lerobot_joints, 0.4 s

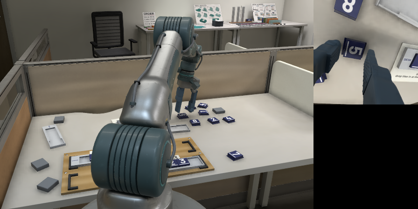R joints 39 60 55 9 71 -34, 604 -416 41, 2 18 -98, 14 97 18, 44. Torso joints 60. Base. Camera -401 147 532, 84 -38 -38, -41 -91 0
{"j1.pos": 39.1, "j2.pos": 59.6, "j3.pos": 54.9, "j4.pos": 9.5, "j5.pos": 71.1, "j6.pos": -34.4, "grip.pos": 48, "t1.pos": 60.0, "forward.pos": 0.0, "left.pos": 0.0, "turn_left.pos": 0.0}

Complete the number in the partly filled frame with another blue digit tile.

{"j1.pos": 39.1, "j2.pos": 60.9, "j3.pos": 55.8, "j4.pos": 9.6, "j5.pos": 68.9, "j6.pos": -34.8, "grip.pos": 48, "t1.pos": 60.0, "forward.pos": -0.1, "left.pos": 0.0, "turn_left.pos": 0.0}
